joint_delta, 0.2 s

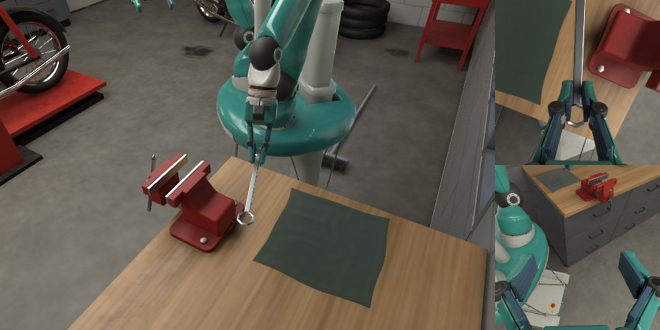R joints 4 8 96 42 91 69, 391 -114 319, -15 88 -44, 98 20 7, 96. L joints 50 -20 125 -27 39 30, 230 523 156, 17 35 -92, 92 -40 1, 11. Torso joints 537. Camera 420 1154 698, -19 -73 -65, -96 26 -1

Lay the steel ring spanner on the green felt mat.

R500500500500500500500 L600511494535473471489
